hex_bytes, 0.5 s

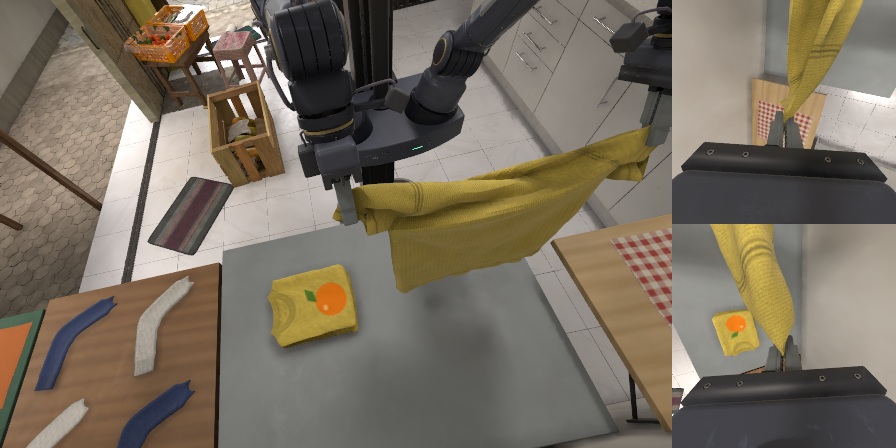R -36 387 251, 9 91 -42, 18 -42 -89, 3. L 406 386 345, 9 91 -41, -19 42 89, 2. Base. Camera 911, -12 85 52, 99 14 0

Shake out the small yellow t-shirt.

7D46EEA54800800800FFF7DE913A60800800800FFF800800800
